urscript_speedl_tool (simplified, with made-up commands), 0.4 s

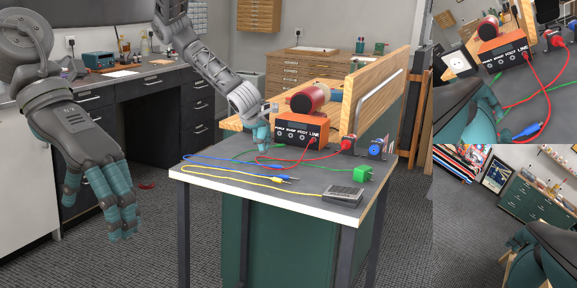R -144 261 493, 0 100 0, 82 0 -57, 96, tips 15 -12 123, 21 106 124, 4 106 125, -13 107 122. L 158 460 1257, 18 98 -5, -28 0 -96, 10, tips 17 -29 106, 18 -65 107, 6 -43 74, -10 -40 66. Base. Camera 508, 0 33 95, 100 -1 0

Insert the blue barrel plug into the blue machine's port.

right: speedl(in_tool([0.000, 0.000, 0.000, 0.00, 0.00, 0.00]), a=5)
right: rq_move(0)
right: set_thumb([0.000, 0.000, 0.000])
right: set_index([0.000, 0.000, 0.000])
right: set_middle([0.000, 0.000, 0.000])
right: set_ring([0.000, 0.000, 0.000])
left: speedl(in_tool([0.046, -0.003, 0.098, -0.01, 0.00, 0.04]), a=5)
left: rq_move(250)
left: set_thumb([0.003, -0.006, -0.003])
left: set_index([0.002, 0.013, -0.005])
left: set_middle([0.002, 0.001, -0.003])
left: set_ring([0.000, -0.001, -0.002])
set_base([0.000, 0.000, 0.000])
